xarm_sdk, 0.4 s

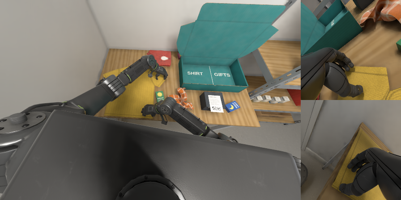R 282 52 827, 0 0 -100, -6 100 0, 37, tips 13 14 105, 17 64 106, 4 64 105, -10 65 102, -23 66 92. L 583 14 828, 0 0 -100, -28 96 0, 43, tips 13 -11 104, 18 -67 105, 4 -67 105, -10 -68 102, -23 -69 91. Base. Camera 112 11 1467, 40 7 -91, 18 -98 0
right.set_servo_cartesian([282.4, 52.2, 827.1, -180.0, 0.1, -176.7])
right.set_gripper_position(389)
right.move_thumb(13.0, 14.4, 104.6)
right.move_index(17.3, 64.1, 105.6)
right.move_middle(3.6, 63.9, 105.4)
right.move_ring(-10.1, 64.8, 102.3)
right.move_little(-23.3, 66.3, 91.7)
left.set_servo_cartesian([583.5, 14.1, 827.7, -180.0, 0.0, -163.6])
left.set_gripper_position(452)
left.move_thumb(12.5, -11.4, 104.5)
left.move_index(17.5, -66.9, 105.2)
left.move_middle(3.6, -66.9, 105.3)
left.move_ring(-10.2, -67.6, 102.1)
left.move_little(-23.2, -68.7, 91.5)
base.move(0.0, 0.0, 0.0)

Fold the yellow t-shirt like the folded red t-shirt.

right.set_servo_cartesian([281.7, 52.4, 820.1, -180.0, 0.2, -176.6])
right.set_gripper_position(385)
right.move_thumb(12.9, 14.5, 104.5)
right.move_index(17.3, 63.8, 105.6)
right.move_middle(3.5, 64.4, 105.4)
right.move_ring(-10.2, 64.9, 102.2)
right.move_little(-23.2, 66.8, 91.7)
left.set_servo_cartesian([583.8, 13.7, 820.8, -180.0, 0.0, -163.6])
left.set_gripper_position(456)
left.move_thumb(12.6, -10.8, 104.5)
left.move_index(17.5, -66.5, 105.1)
left.move_middle(3.6, -66.7, 105.2)
left.move_ring(-10.2, -66.9, 102.1)
